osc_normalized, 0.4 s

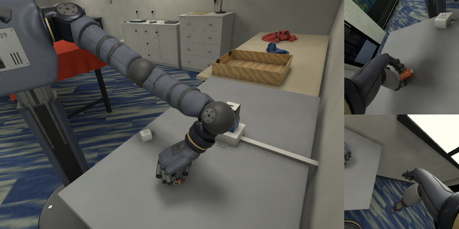R 509 2 269, 0 0 -100, 100 0 0, 96, tips 15 -12 123, 21 106 124, 4 106 125, -13 107 122, -28 104 102. L 583 310 15, 1 0 -100, 43 90 0, 21, tips 15 -26 125, 24 -62 125, 6 -62 126, -10 -40 66, -22 -39 60. Camera 889 145 449, -73 41 -55, 53 85 -6

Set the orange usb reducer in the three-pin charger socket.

[0.000, 0.000, 0.000, 0.000, 0.000, 0.000, -1.00, 0.000, 0.000, 0.000, 0.000, 0.000, 0.000, 0.000, 0.000, 0.000, 0.000, 0.000, 0.000, 0.000, 0.000, 0.000, -0.003, 0.010, 0.089, -0.007, -0.031, 0.046, 0.92, 0.005, -0.090, -0.022, -0.006, 0.051, -0.011, -0.002, 0.026, -0.018, 0.001, 0.000, -0.020, 0.004, 0.000, -0.022]
